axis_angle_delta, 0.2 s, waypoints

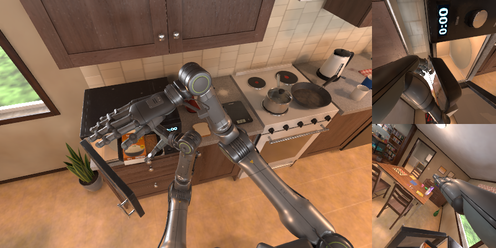R 473 260 1471, -10 43 -90, -24 87 44, 35, tips 66 124 88, 32 171 115, 5 182 121, -21 173 116, -47 145 104. L 651 265 1212, 3 87 -49, -100 0 -6, 114, tips 18 25 141, 25 -130 144, 6 -125 149, -15 -123 145, -34 -122 123. Camera 118 207 1952, 62 -16 -77, -25 -97 0

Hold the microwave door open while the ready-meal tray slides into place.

right position: -0.1 -0.1 -2.9; gripper: 3.5; thumb: 0.0 0.0 0.0; index: 0.0 0.0 0.0; middle: 0.0 0.0 0.0; ring: 0.0 -0.1 0.0; little: -0.1 0.2 -0.4
left position: 0.0 0.0 -2.8; rotation: 1.00 0.08 0.01 0.1; thumb: -0.4 -1.1 0.3; index: 0.0 1.3 0.4; middle: -0.1 1.1 0.1; little: 0.0 0.0 0.0
